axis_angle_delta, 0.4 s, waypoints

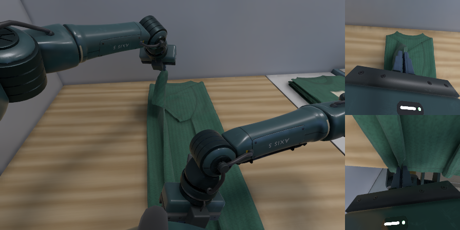R 208 -26 38, -33 30 -90, 3 -95 -32, 4. L 709 -22 167, 63 -12 -77, -20 -98 0, 4. Base. Head -5 42. Camera 113 -8 462, 74 -7 -67, -9 -100 0

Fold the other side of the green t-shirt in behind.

right position: 0.0 -2.1 -1.8; rotation: 0.96 0.22 0.17 2.9; gripper: 0.0
left position: 0.0 -2.1 -1.9; rotation: -0.14 -0.35 -0.93 3.9; gripper: 0.0
base: 0.0 0.0 0.0
